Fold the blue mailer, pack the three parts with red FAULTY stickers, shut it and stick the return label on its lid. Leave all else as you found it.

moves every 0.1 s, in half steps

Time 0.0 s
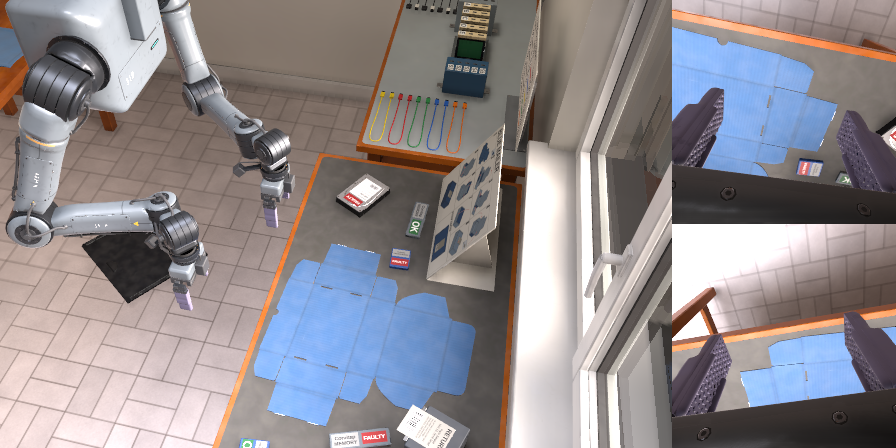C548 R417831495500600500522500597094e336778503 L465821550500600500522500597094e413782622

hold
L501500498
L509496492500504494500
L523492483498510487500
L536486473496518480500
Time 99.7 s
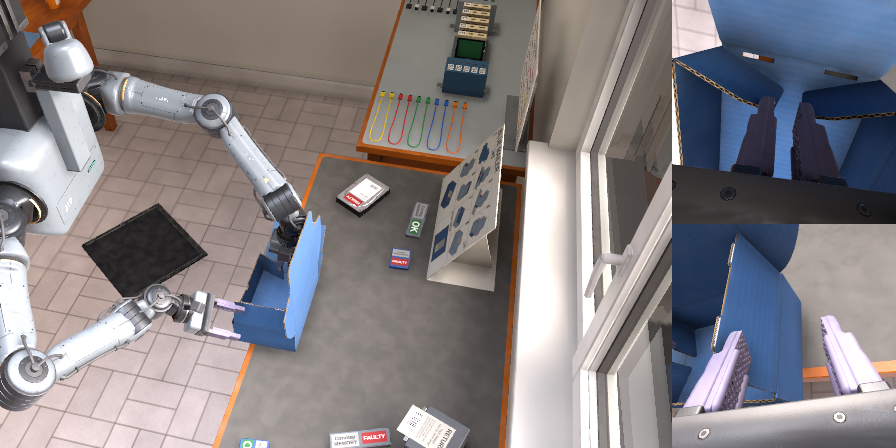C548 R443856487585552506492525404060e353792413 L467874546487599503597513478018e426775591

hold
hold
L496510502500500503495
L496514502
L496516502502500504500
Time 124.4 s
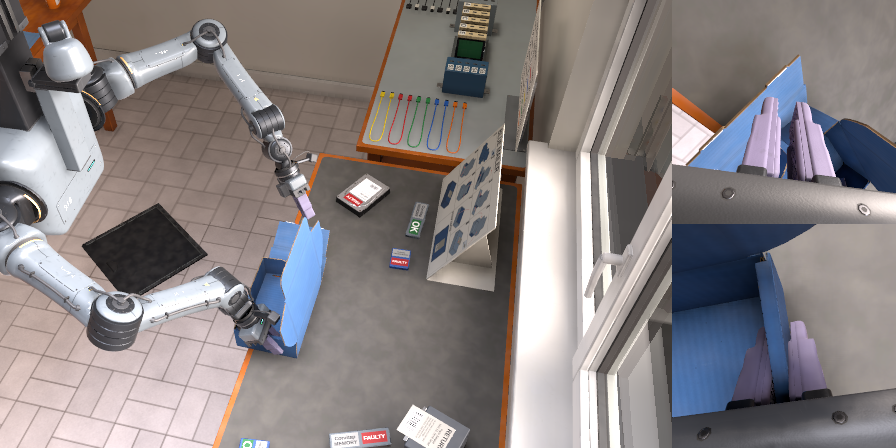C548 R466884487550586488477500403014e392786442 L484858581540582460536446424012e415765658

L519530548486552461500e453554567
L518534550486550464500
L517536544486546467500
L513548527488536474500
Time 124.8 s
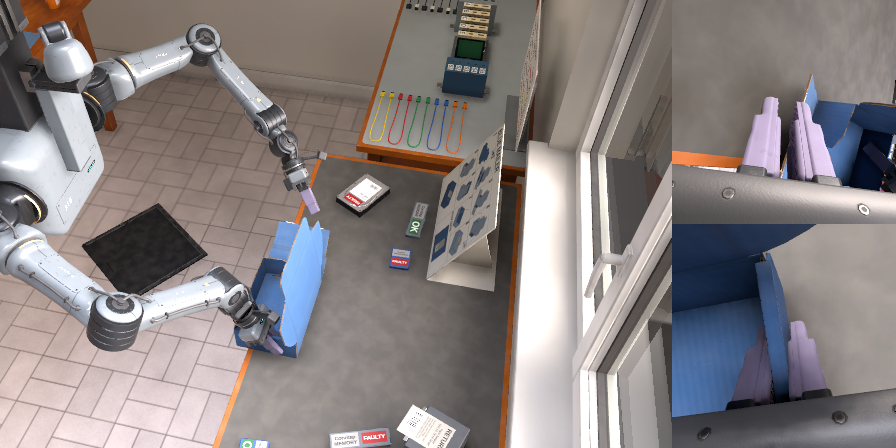C548 R466884487550586488477500403014e392786442 L488866591541567438493434425012e407775669

L509562508492524482500
L506572487
L504570471
L499556455
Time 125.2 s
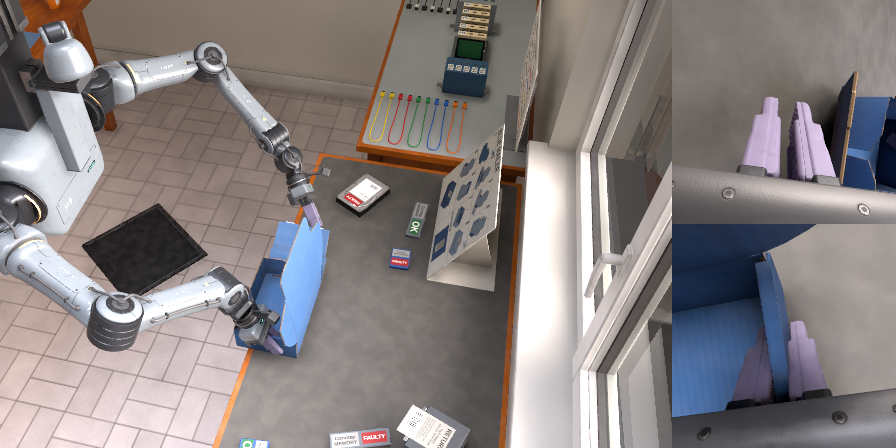C548 R466884487550586488477500403014e392786442 L489881587540563433484433428012e410785663

L496540449
L496522468
hold
hold
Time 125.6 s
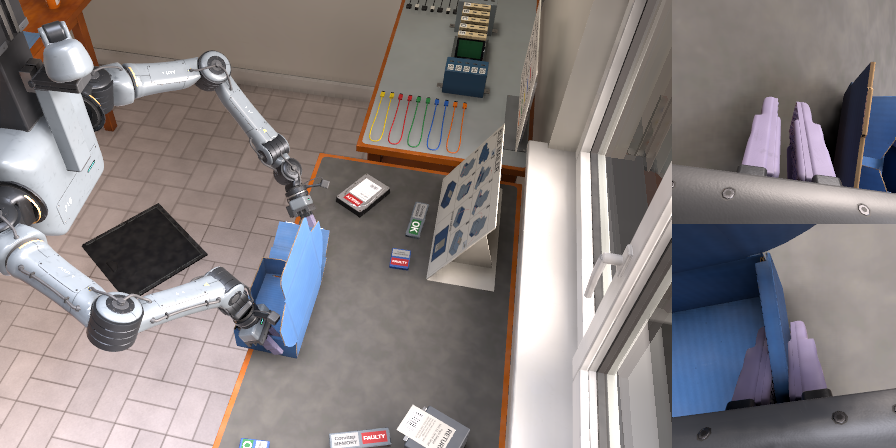C548 R466884487550586488477500403014e392786442 L488885582540563433484433428012e412790659

hold
L502488528500500500487
L506472555e487476528
L501446557e481458537
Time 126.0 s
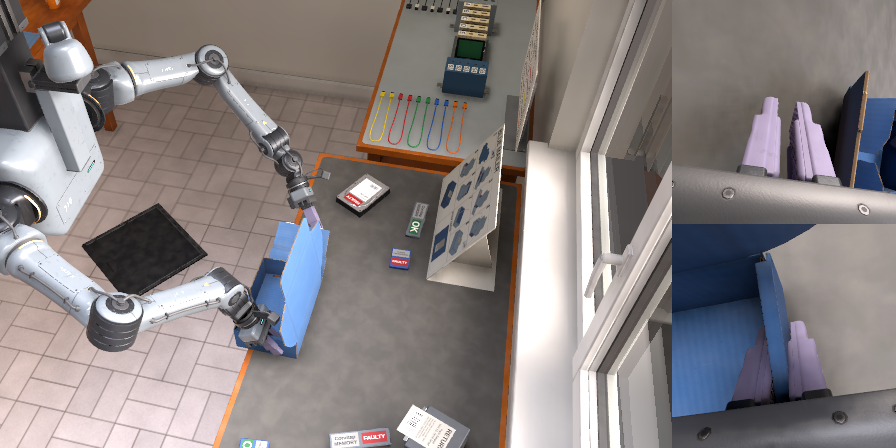C548 R466884486550586488476500403014e392786442 L489880589540563433484433427012e411787662

L497422534
L491408511501500498500
L484402488501498496500e469462539
L479408460504496493500e475472529
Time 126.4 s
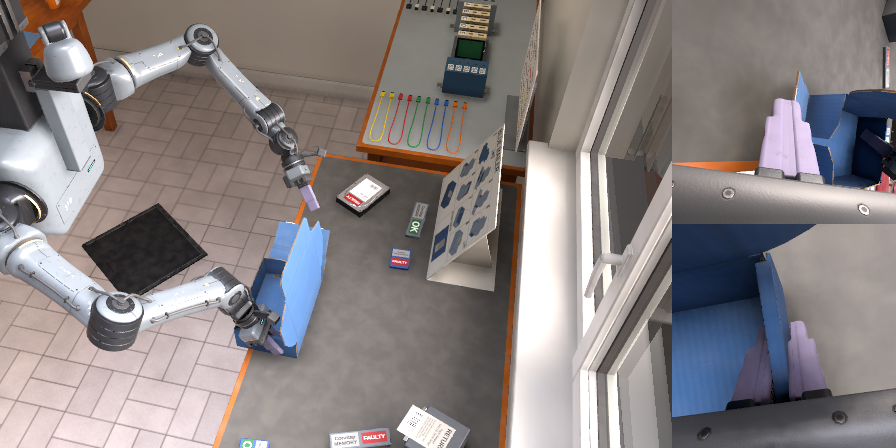C548 R466884487550586488477500403014e392786442 L487860590543562434483434427000e404777672

L475422437506492490500e491476511
L473430418507490485500e507476495
L472434410507490482500
L473448406506490487500
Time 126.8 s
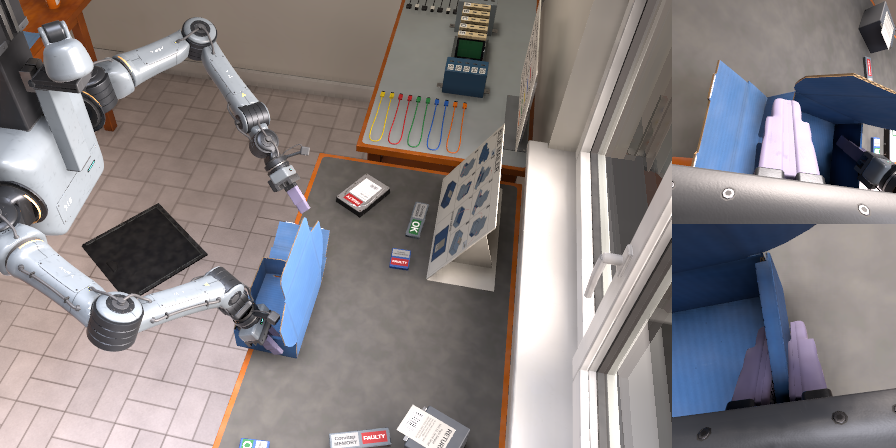C548 R466884487550586488476500403014e392786442 L481845572554560441482440422000e404771671

L475458400505492488500
L483476393502496491500
L489490390501498496500e561496420
L496498394501498498500e559498413
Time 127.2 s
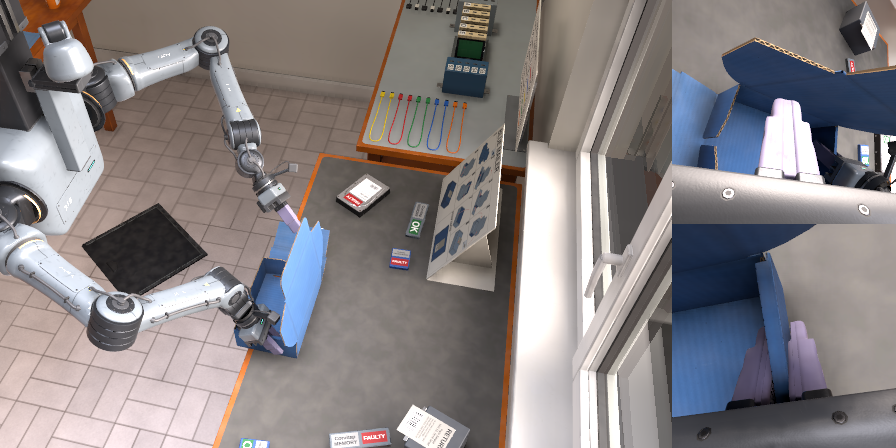C548 R466884487550586488476500403014e392786442 L477840548559558444481443420000e415770658

L507500406e548500417
L526498436
L544492461
L549488474
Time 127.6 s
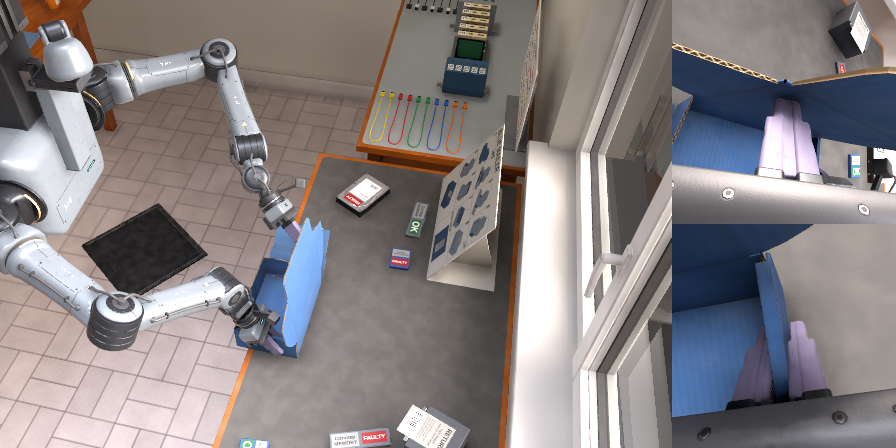C548 R466884486550586488476500403014e392786442 L484839535560558445482443420000e423770643

L548488475
L546492477
L547498479
L544506485
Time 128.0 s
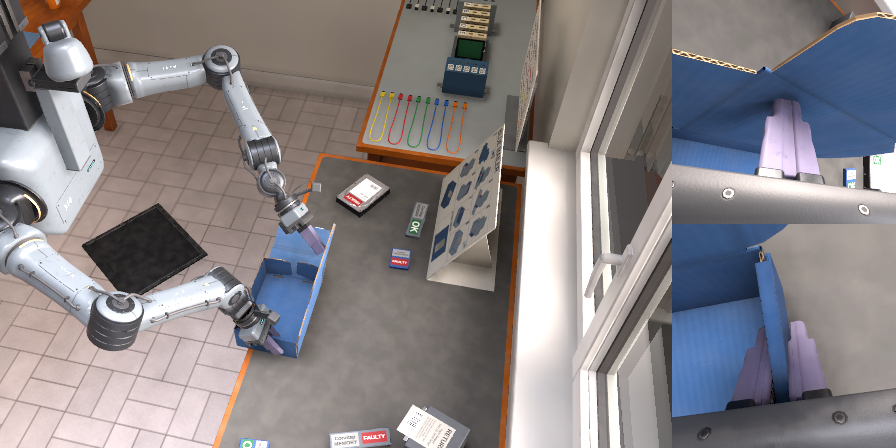C548 R466884487550586488476500403014e392786443 L495838530559558444481443420000e426771636

L542510491
L536512494e508502475
L531512495
L517508496
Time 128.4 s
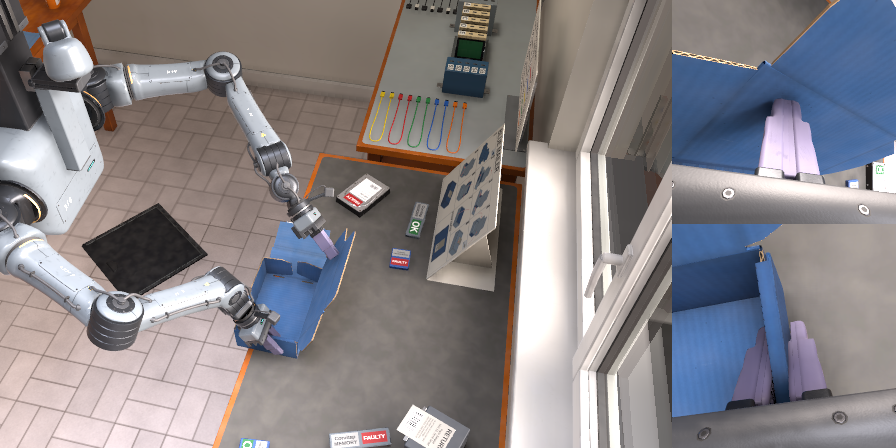C548 R466884487550586488476500403014e392786443 L502840529559558444481443420000e427772630

hold
hold
L471492506
L443484514
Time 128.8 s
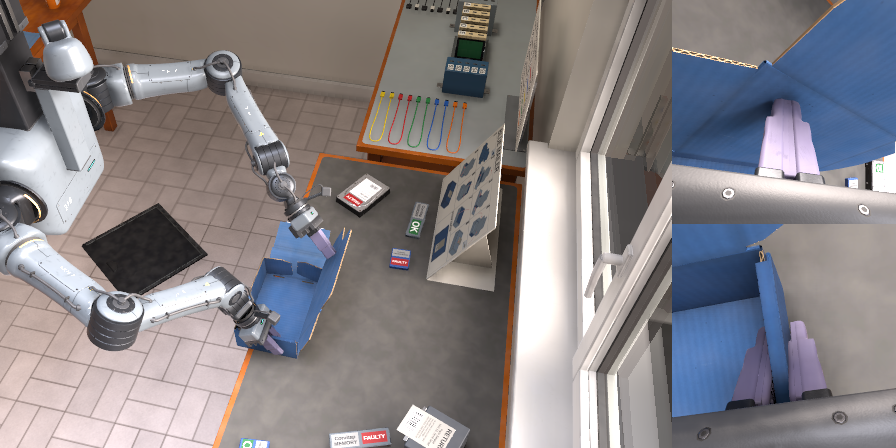C548 R466884486550586488476500403014e392786443 L498839529560558444481443420000e427772631

L431488522
L430498529
L437506549
L450510570e471492570
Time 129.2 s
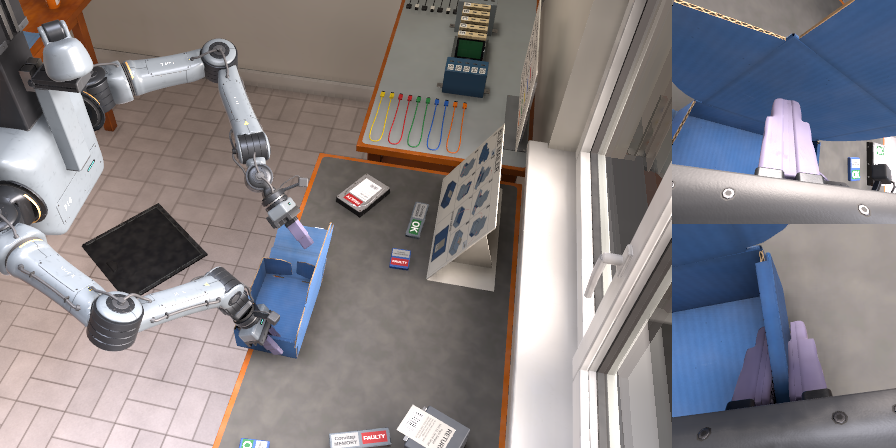C548 R466884486550586488476500403014e392786443 L484839538560558445482443420000e423771643

L469508595
L486506612499500502513
L497514616499502504500
L504528612498504506500
